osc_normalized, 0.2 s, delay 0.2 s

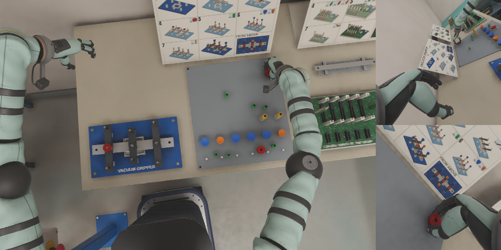R 635 -481 14, 0 0 -100, 100 0 0, 22, tips 13 20 104, 20 55 105, 6 55 105. L 662 122 296, 0 0 -100, -49 87 0, 50, tips 13 -8 105, 20 -71 106, 5 -71 106. Base. Camera 308 -125 1042, 17 -2 -99, -15 -99 0

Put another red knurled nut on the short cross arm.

[0.001, 0.002, 0.029, 0.001, 0.001, 0.007, 0.82, 0.000, 0.000, 0.000, 0.000, 0.000, 0.000, 0.000, 0.000, 0.000, 0.000, 0.000, 0.000, 0.000, 0.000, 0.000, -0.24, 0.000, 0.000, 0.000, 0.000, 0.000, 0.000, 0.000, 0.000, 0.000, 0.000, 0.000, 0.000]
